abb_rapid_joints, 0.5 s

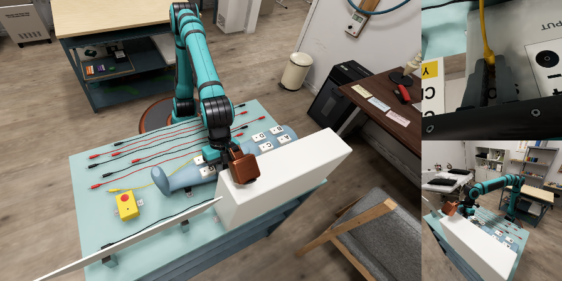R joints 31 5 91 6 60 -15, 706 -360 1012, 39 -13 -91, 31 95 0, 10. Base. Camera 900 -668 1651, -40 47 -79, 69 72 7
MoveAbsJ [30.7,5.1,90.8,6.0,60.3,-14.8], vmax, fine, tool0;
g_MoveTo 10.1;
Set_base [0.0,0.0,0.0];

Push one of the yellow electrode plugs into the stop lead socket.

MoveAbsJ [30.6,5.3,90.6,5.9,59.9,-14.7], vmax, fine, tool0;
g_MoveTo 0.0;
